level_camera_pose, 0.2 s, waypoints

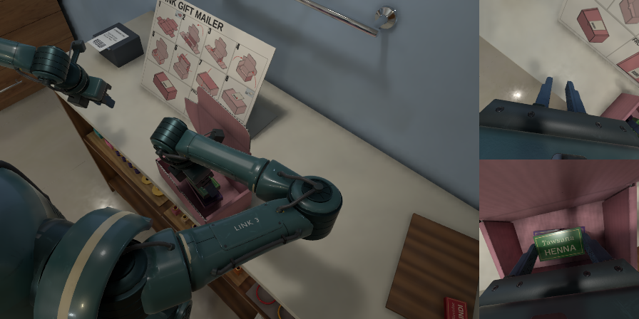R -97 721 472, 19 97 15, 64 0 -77, 84. L -355 638 661, 13 90 42, 95 0 -30, 26. Base. Camera 771, 0 80 59, 100 0 0
R476680368519597515564500423084 L411660415513590542595500470026 B500500500

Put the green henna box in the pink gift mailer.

R476684368518597516565501424095
